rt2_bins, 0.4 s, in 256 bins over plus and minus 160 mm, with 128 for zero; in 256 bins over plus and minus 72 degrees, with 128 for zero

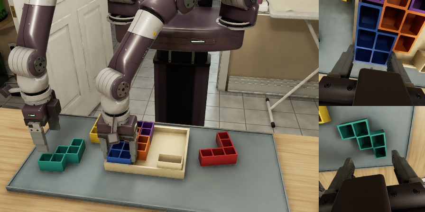R 513 -302 108, -1 0 -100, 100 8 -1, 78. L 500 -113 56, 0 -1 -100, 0 100 -1, 66. Base. Camera 1099 91 650, -81 -13 -57, -15 99 -1

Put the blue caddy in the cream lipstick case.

0 131 143 104 128 128 128 44 128 130 143 128 128 129 42 128 128 128
